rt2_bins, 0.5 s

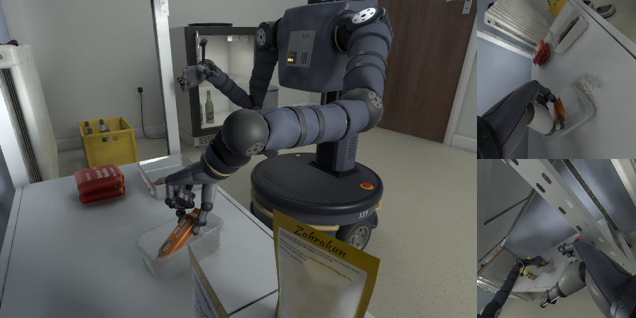R 427 -141 671, 3 99 -11, 100 -4 -3, 96, tips 15 -12 123, 21 106 124, 4 106 125, -13 107 122, -28 104 102. L 683 344 460, 31 8 -95, -26 97 0, 17, tips 15 -25 124, 15 -69 125, 6 -45 64, -10 -42 56, -22 -42 51. Camera 841 804 781, -47 -80 -37, -86 51 -2

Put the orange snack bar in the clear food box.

0 128 128 128 128 128 128 0 128 128 128 128 128 128 128 128 128 128 128 128 128 128 128 130 128 120 127 136 130 249 128 128 128 128 129 128 128 128 128 128 127 128 128 128 128
